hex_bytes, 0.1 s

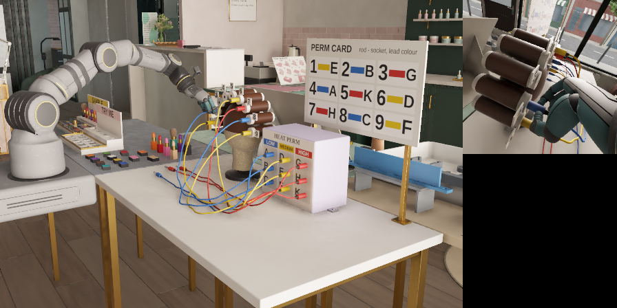R -67 281 1644, 41 88 25, 51 0 -86, 2, tips 11 28 89, 15 49 92, 6 37 53. Base. Camera 486, 0 25 97, 100 0 0

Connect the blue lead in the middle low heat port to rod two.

7FE801806800800800FA47FF7EB8037FF811803800800800804800800
